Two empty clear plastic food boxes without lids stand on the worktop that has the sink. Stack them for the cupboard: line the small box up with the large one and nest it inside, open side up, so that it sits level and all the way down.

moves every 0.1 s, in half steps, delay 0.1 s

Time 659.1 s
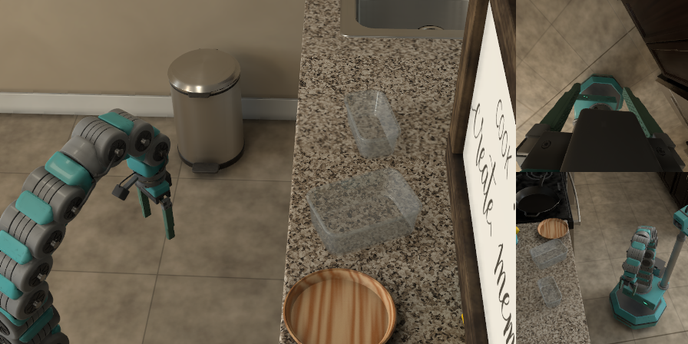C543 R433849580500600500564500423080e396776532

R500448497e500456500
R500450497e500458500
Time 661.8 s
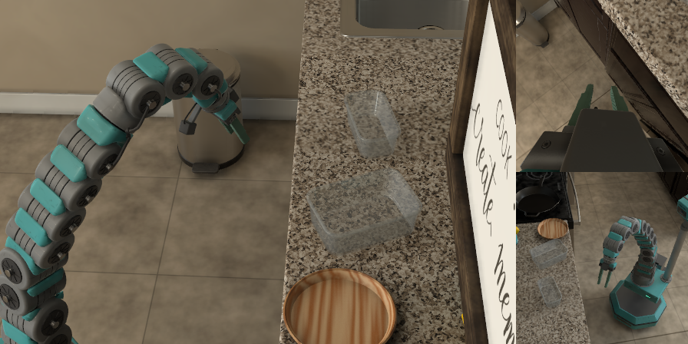C543 R483796595529589534569505427032e416754538

R593446517523492475500
R591446514524492472500
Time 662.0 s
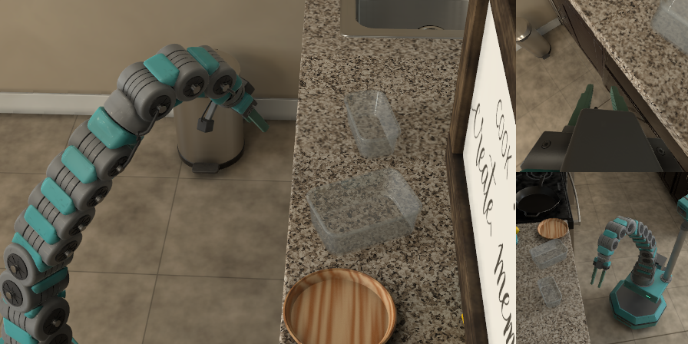C543 R490791597534585539571504429032e421756539

R585450513523492470500
R581456511523492470500
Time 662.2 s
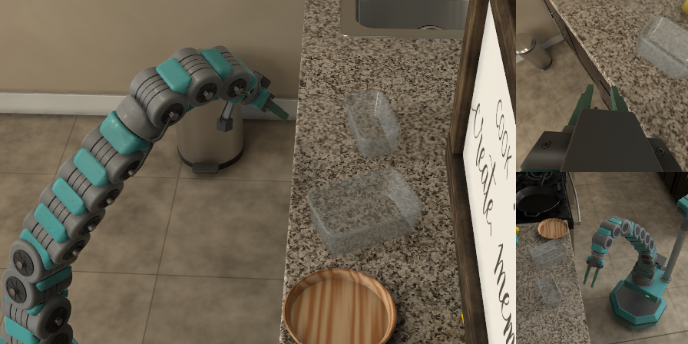C543 R501785599540578548573504432032e426758540

R576458507525490471500
R569462505525490471500
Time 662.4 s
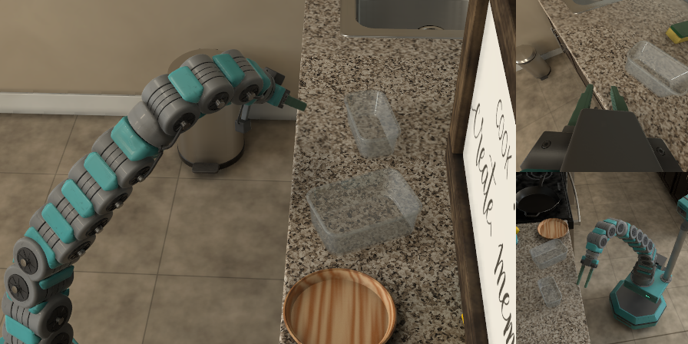C543 R513780601547567557576501435032e430761539

R564468504524492472500
R558474503524492472500
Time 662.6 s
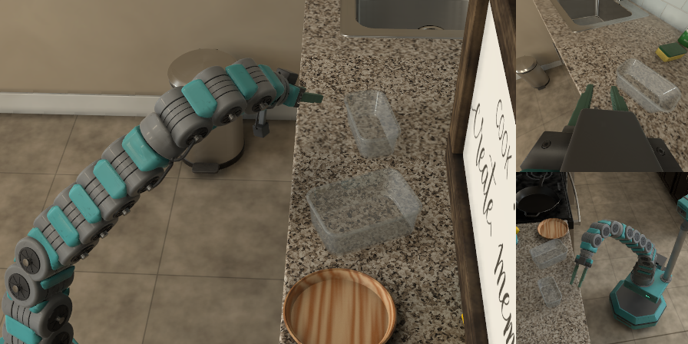C543 R521776601551557564579499438032e434764536

R550480502522492476500
R538484501518494481500
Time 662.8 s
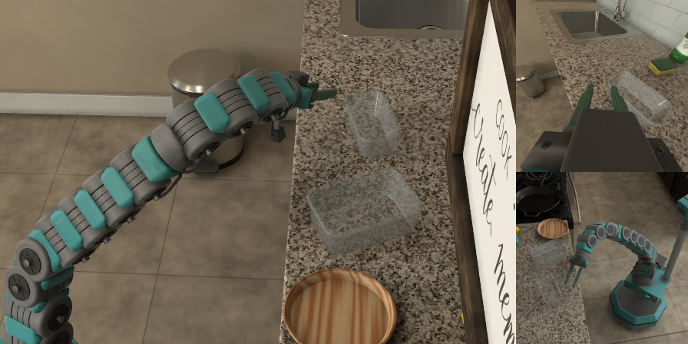C543 R527773602554546570580496441032e438767534

R530486503513496485500
R520490503509496488500
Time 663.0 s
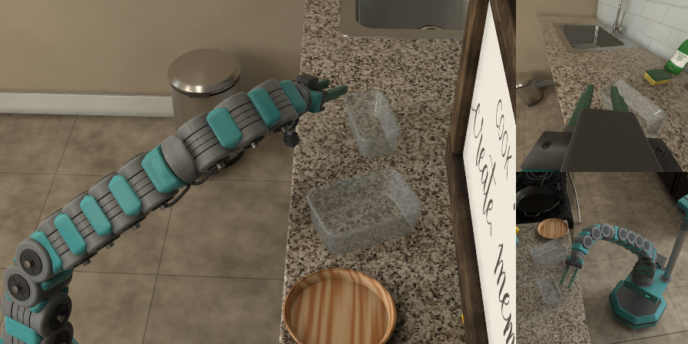C543 R532772602555537575582494442032e441771532

R510494500505498494500
R502498499
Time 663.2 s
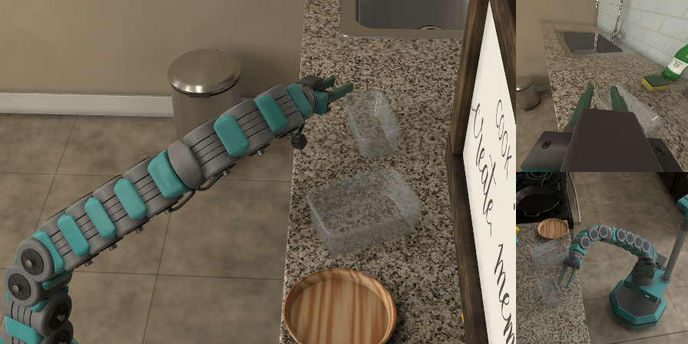C543 R535771602555532577582493444032e442773532

hold
R499498498
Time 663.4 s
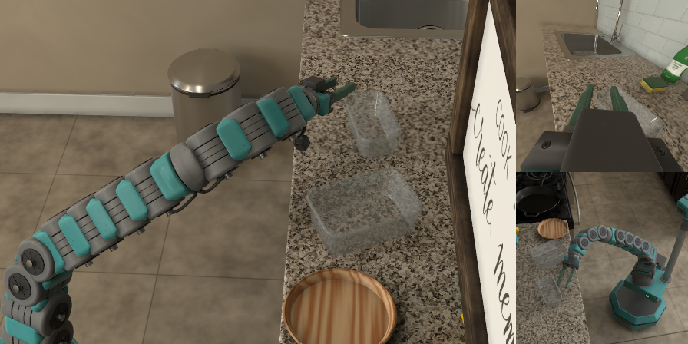C543 R535771602555531577582493444032e443773532

hold
hold
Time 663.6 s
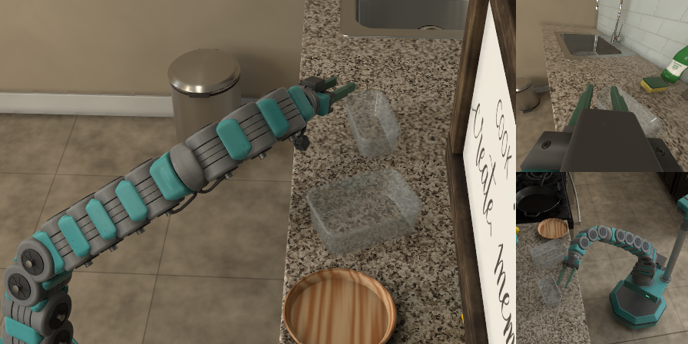C543 R535771602556531577582493444032e443773532

R497496500
R496496498
hold
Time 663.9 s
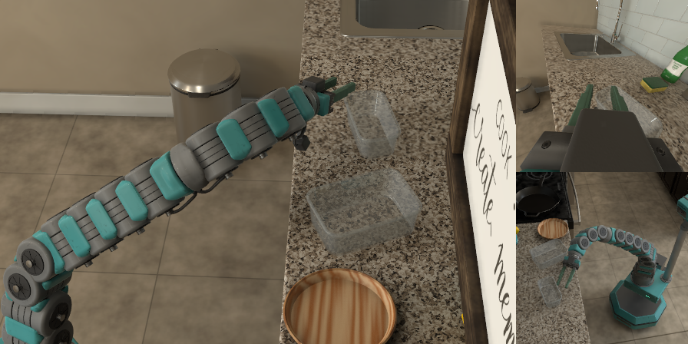C543 R535771602556531577582493444032e443773532

hold
hold
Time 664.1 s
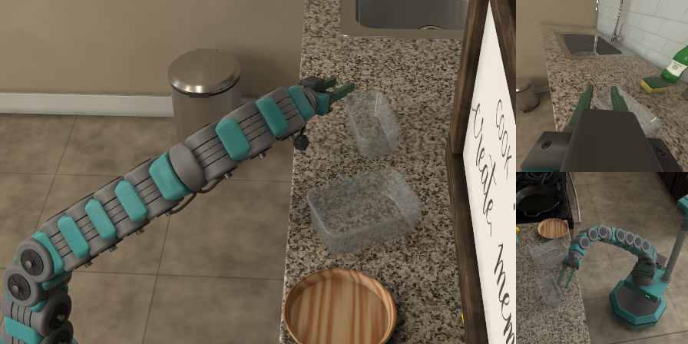C543 R535771602556531577582493444032e442773532

R505508506
R511520514
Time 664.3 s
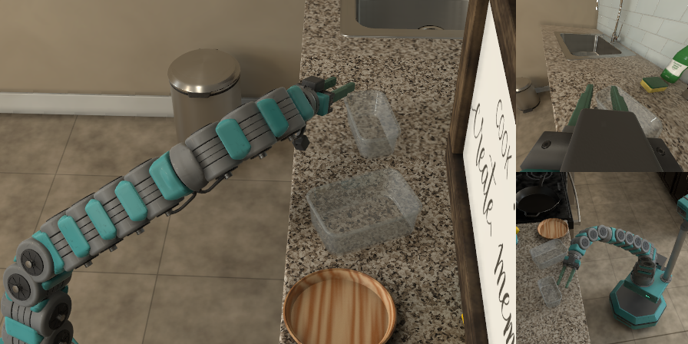C543 R535771602556531577582493444032e442773532

R517530525502502499500
R519536528
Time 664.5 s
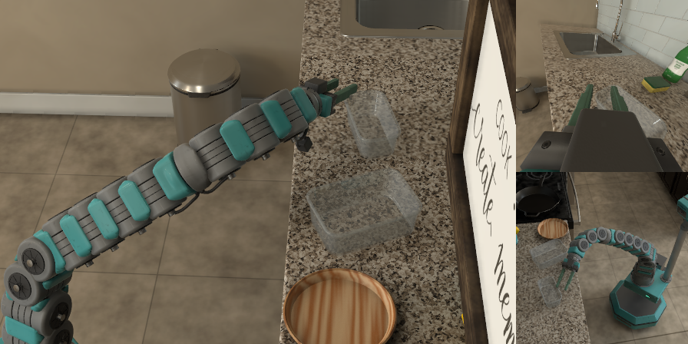C543 R536773604556531577582493444032e444774533

R517538525500502500500
R515534519
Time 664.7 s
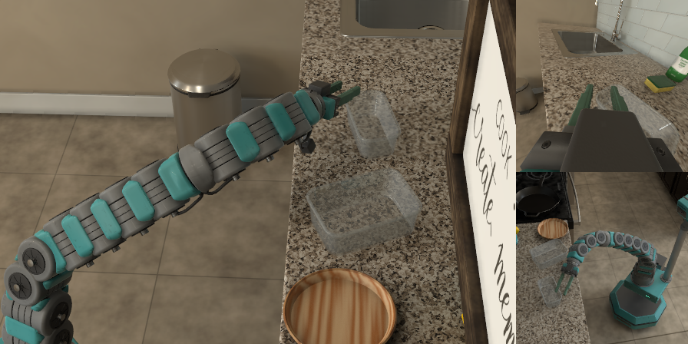C543 R539777607556531577582493443032e445776534

R508528511
R505520506
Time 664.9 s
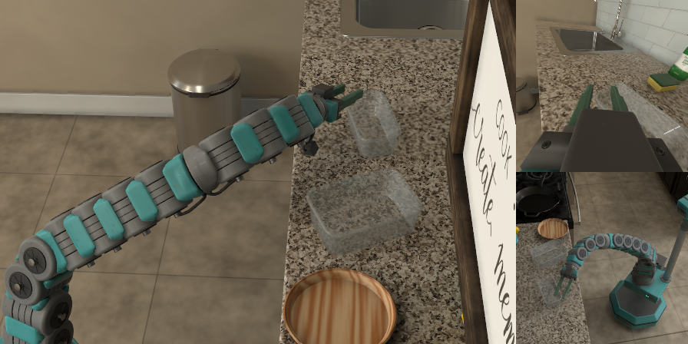C543 R541782610557531576582493443032e446778536

R502508503
R500500500
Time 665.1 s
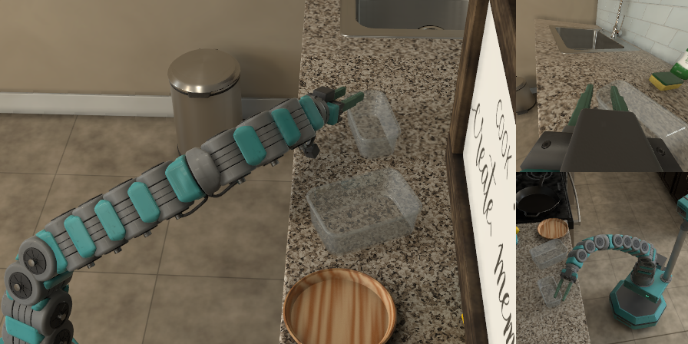C543 R541784611557531577582493443032e447779536

hold
hold
hold
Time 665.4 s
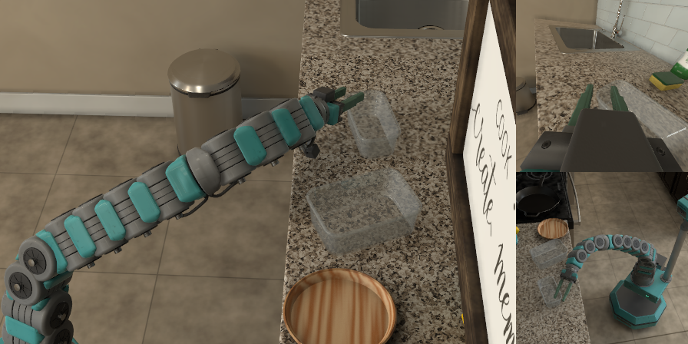C543 R541784611557531576582493443032e447779536

R499498498500500500495
hold
R499498498500500500495
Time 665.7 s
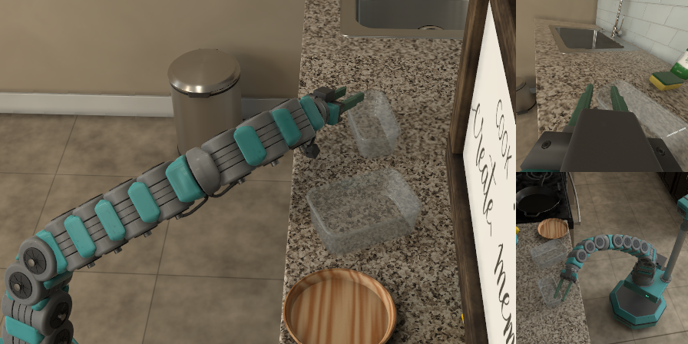C543 R541784611557531576582493443032e447779536

R499498498500500500495
hold
R499498498500500500495
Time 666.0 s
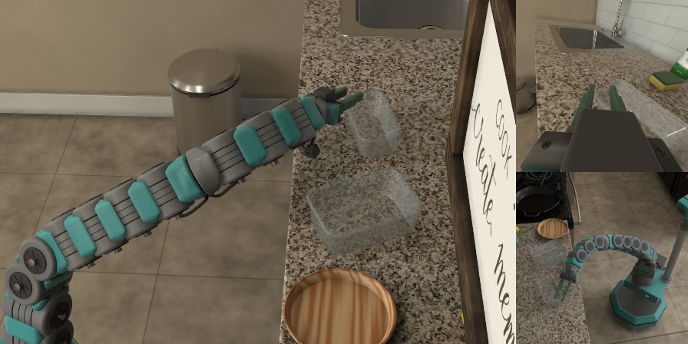C543 R541784611557531576582493443027e447779536

hold
R499498498500500500495
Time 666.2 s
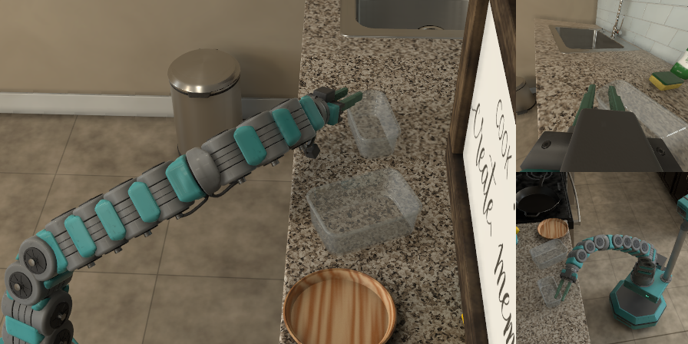C543 R541784611557531576582493443022e447779536

hold
R497498500502500499495
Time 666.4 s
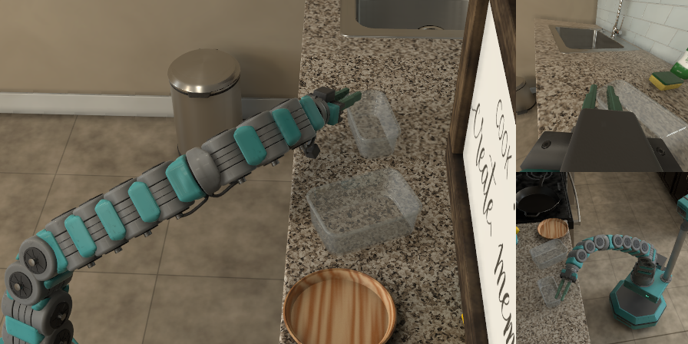C543 R541784611557531576582493443017e447779536

hold
R499498498500500500496
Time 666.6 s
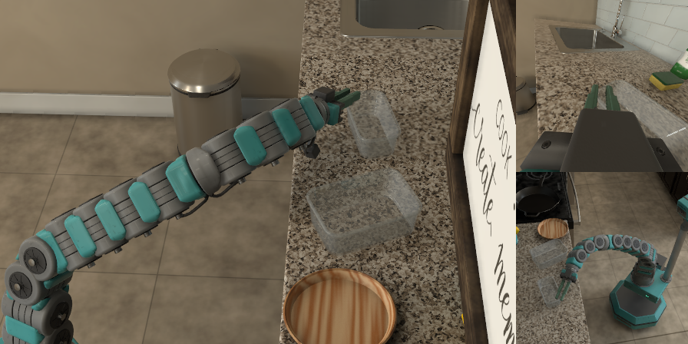C543 R541784611557531576582493443013e447779536

hold
R499498498500500500497
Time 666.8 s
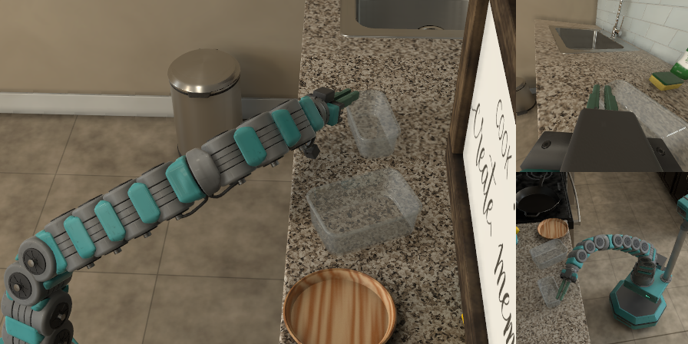C543 R541784611557530577582493443008e447779536

hold
hold
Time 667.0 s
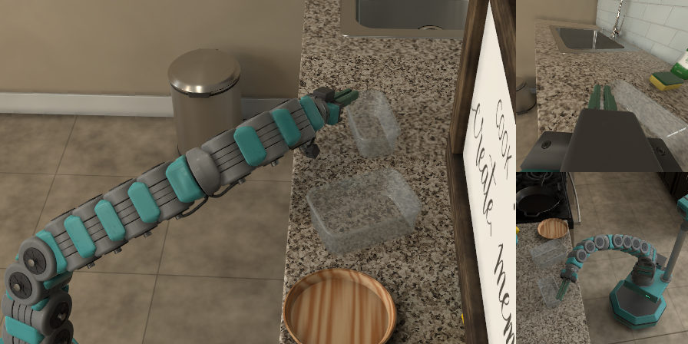C543 R541784611557531577582493443005e447779536

R500496497500502500500
R501490492499506498500
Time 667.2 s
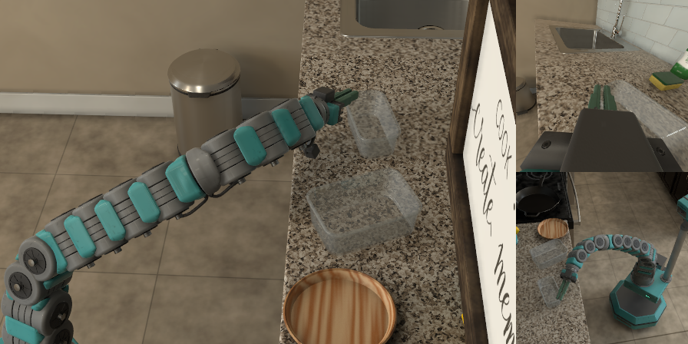C543 R541784611557531576582493443005e447779536

R503482485499510498504
R503470475499518498500
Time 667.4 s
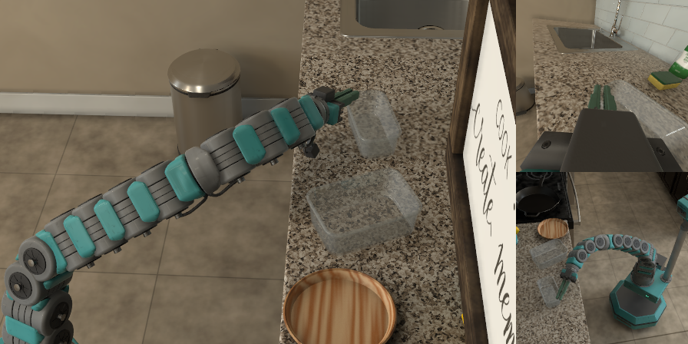C543 R542783610558531575580492441005e446778535

R505458466498526497500
R506450458498530497500
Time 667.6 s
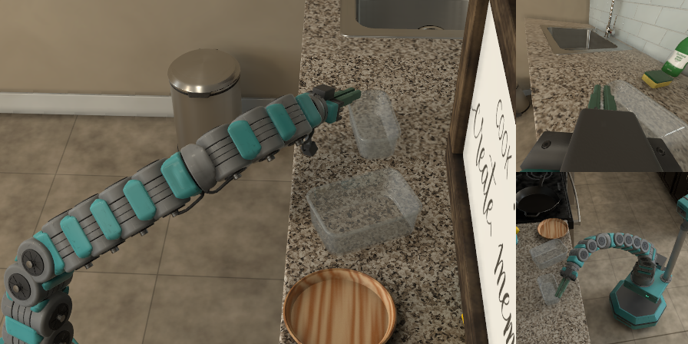C543 R543781608563531571576492436005e444776534

R508448451498534497500
R510450447498536494500
